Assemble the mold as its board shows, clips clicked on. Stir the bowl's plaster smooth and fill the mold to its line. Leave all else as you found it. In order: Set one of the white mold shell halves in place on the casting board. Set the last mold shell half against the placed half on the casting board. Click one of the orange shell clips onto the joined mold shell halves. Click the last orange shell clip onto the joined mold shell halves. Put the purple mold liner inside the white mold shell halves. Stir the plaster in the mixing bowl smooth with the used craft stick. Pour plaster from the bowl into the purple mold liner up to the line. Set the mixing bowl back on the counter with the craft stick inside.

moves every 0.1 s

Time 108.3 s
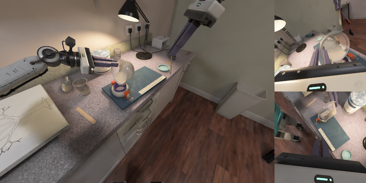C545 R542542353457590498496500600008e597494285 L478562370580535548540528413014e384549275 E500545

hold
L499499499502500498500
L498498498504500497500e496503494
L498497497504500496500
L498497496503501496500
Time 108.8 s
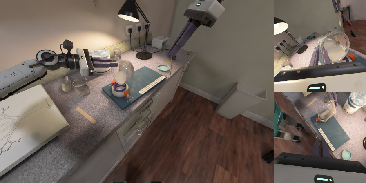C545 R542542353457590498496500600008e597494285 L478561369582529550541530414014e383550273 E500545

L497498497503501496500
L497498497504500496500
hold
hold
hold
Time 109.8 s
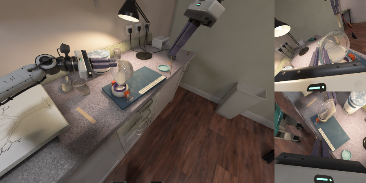C545 R542542353457590498496500600008e597494285 L477560368583524550542532415014e382553270 E500545

hold
hold
hold
hold
hold
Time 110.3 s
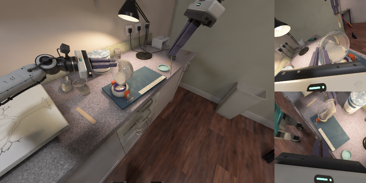C545 R542542353457590498496500600008e597494285 L477560368583524550542532415014e382553270 E500545

hold
hold
hold
hold
hold
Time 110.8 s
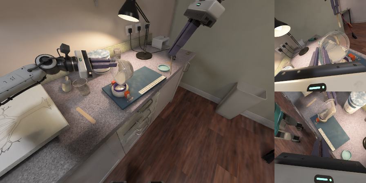C545 R542542353457590498496500600008e597494285 L477560368583524550542532415013e382553270 E500545

hold
hold
hold
hold
hold
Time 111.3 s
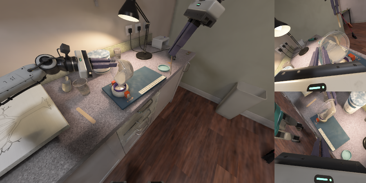C545 R542542353457590498496500600008e597494285 L477560368583524550542532415013e382553270 E500545

hold
hold
hold
hold
hold
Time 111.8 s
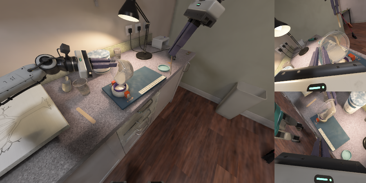C545 R542542353457590498496500600008e597494285 L477560368583524550542532415013e382553270 E500545

L500499500501500499500
L499499499
hold
L500500500500500499500
L500500500
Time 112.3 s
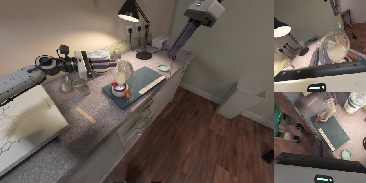C545 R542542353457590498496500600008e597494285 L477560368583522551543532416013e382554270 E500545

hold
hold
hold
hold
hold
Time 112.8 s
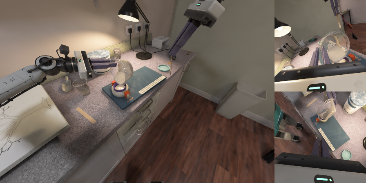C545 R542542353457590498496500600008e597494285 L476560368583522551543532416013e382554270 E500545

hold
hold
hold
hold
hold
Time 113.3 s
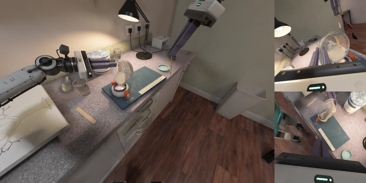C545 R542542353457590498496500600008e597494285 L476560368583522551543532416013e382554270 E500545

hold
hold
L503502503496500504500
L507505506491500509500
L509507509486499513500
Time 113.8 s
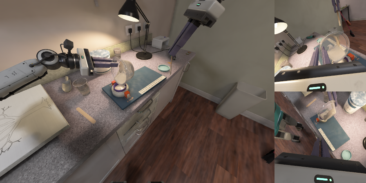C545 R542542353457590498496500600008e597494285 L478562370581534548540528413013e383550273 E500545

L508509511483497515500
L505508511482495515500
L502507510482492515500
L498506509483489514500
L495505508484486512500
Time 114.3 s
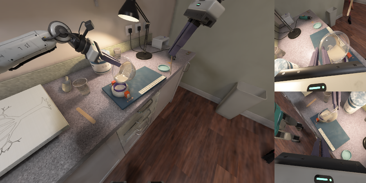C545 R542542353457590498496500600008e597494285 L480566375561569540547510412013e394534287 E500545

L492504506484485510500
L490503505483484509500
L488502503483483508500
L487502502483483507500
L487502500483483506500
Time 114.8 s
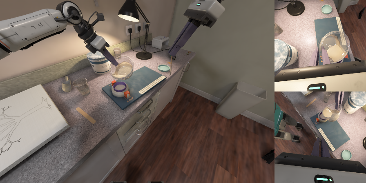C545 R542542353457590498496500600008e597494285 L474567377539587531569495428013e407523294 E500545

L488502498484483505500
L488502497484484504500
L487504495484484502500
L487504494485484501500
L488504493485484501500
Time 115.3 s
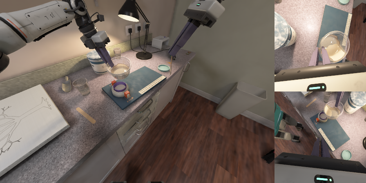C545 R542542353457590498496500600008e597494285 L466569375526596511589481459013e419519299 E500545

L489503492486485500500
L491502491488486499500
L494502490490488499500
L499501489492490499500
L510498485495492499500
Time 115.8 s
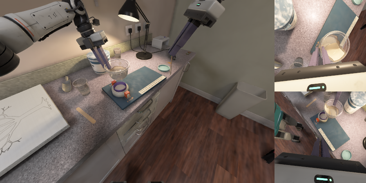C545 R542542353457590498496500600008e597494285 L464570369526597498596474486013e424519301 E500545

L520495481497495499500
L529492477e493491497
L535491476499500500500
L537492475
L538492475
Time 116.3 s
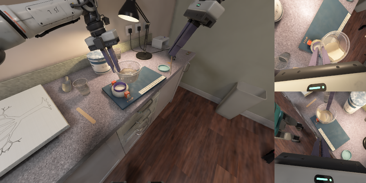C545 R542542353457590498496500600008e597494285 L481566357526597498596474489013e420516299 E500545

L537492475
L537491475
L537491476
L537491476
L537492476
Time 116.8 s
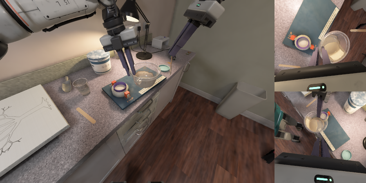C545 R542542353457590498496500600008e597494285 L501562343526597497596474489013e426512299 E500545

L535492476
L529493480
L522494485
L513497492
hold
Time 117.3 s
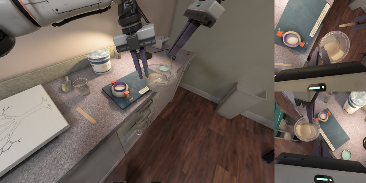C545 R542542353457590498496500600008e597494285 L514559335526597497596474489013e432509299 E500545

L500500500
hold
hold
hold
hold
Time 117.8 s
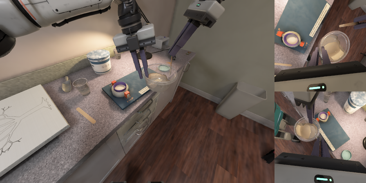C545 R542542353457590498496500600008e597494285 L513559335526597497596474489013e432509299 E500545

hold
hold
hold
hold
hold
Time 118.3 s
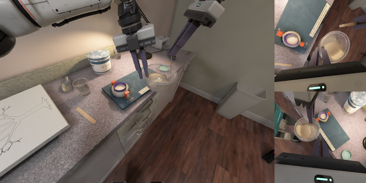C545 R542542353457590498496500600008e597494285 L513559335526597497596474489013e432509299 E500545

hold
hold
hold
hold
B499500502
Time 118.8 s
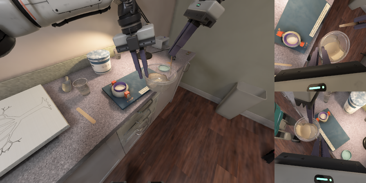C545 R542542353457590498496500600008e597494285 L513559335526597497596474489013e432509299 E500545

B498500507
B496500515
B494500524
R499500500 L499499500 B492500533
B491500540
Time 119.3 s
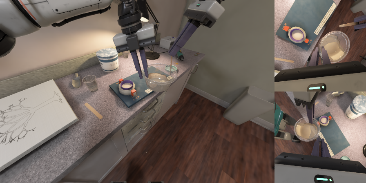C545 R542542353457590498496500600008e598494284 L513559335526597497596474489013e434509301 E500545

R498500500 B489499547
L499500500 B487499554
B485499560
L499499499 B484499565
B483499570
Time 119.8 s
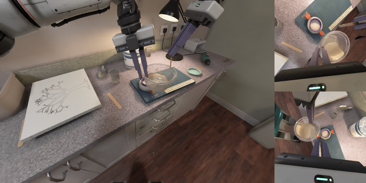C545 R542543353457590498496500600008e599494283 L513559335526596497596474489013e434509302 E500545

B482499574
B481499577
B481499579
B481498581
L500500500 B480498582
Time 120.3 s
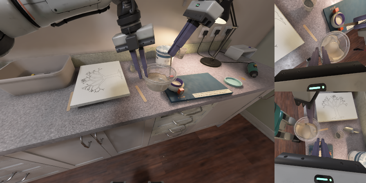C545 R542543353457590498496500600008e599494283 L513559335526596497596474489013e435509303 E500545

R500500500 B480498582
B481499580
B481499578
B482499576
B483499572
